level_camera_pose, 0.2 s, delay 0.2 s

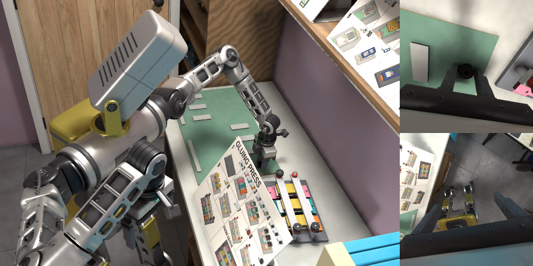R -71 792 581, 0 100 0, -60 0 -80, 110. L 304 1189 1178, 0 100 0, 26 0 -97, 35. Base. Camera 1211, 3 66 75, 100 -5 0
R482698395500600500440500420110 L576797544500600500526500403035 B500500500

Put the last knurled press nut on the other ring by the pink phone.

L576795544500600500526500403018
